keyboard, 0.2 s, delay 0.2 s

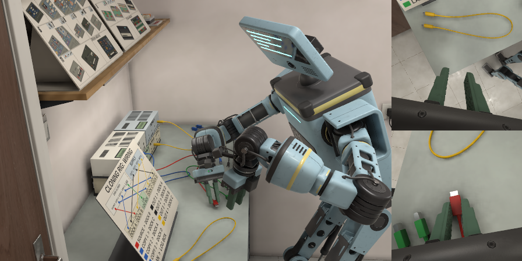R 26 876 1486, 16 86 -48, -95 0 -30, 16. L 77 677 1130, -20 96 21, 70 -1 71, 26. Base. Camera 900, -2 37 93, 100 5 0

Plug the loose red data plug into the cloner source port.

R> a18 r29 w9 i3 e8 l1 x4
